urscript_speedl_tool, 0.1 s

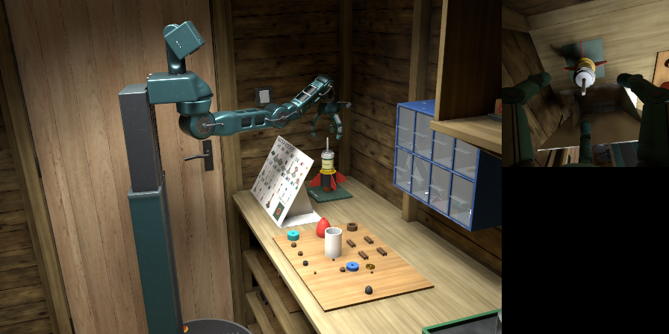R 314 534 1977, -1 100 1, -42 0 -91, 110, tips 0 -66 153, 54 31 153, -53 31 153. Base. Camera 1627, -2 32 95, 100 5 0

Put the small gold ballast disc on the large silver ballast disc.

speedl(in_tool([0.132, 0.150, 0.013, -0.01, -0.03, 0.32]), a=5)
rq_move(95)
set_thumb([0.000, 0.021, 0.001])
set_index([-0.033, -0.019, 0.000])
set_middle([0.031, -0.021, 0.000])
set_base([0.000, 0.000, 0.00])
